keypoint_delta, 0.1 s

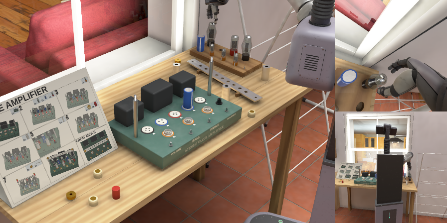R 225 919 2232, 0 100 0, -29 0 96, 51, tips 12 7 105, 20 70 105, 5 71 105, -8 34 55. Base. Camera 1080, 1 54 84, 100 -2 0

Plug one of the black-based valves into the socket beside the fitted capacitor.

R499527502497501508501500494t500504500i500495500m500495500r500500500 B500500500
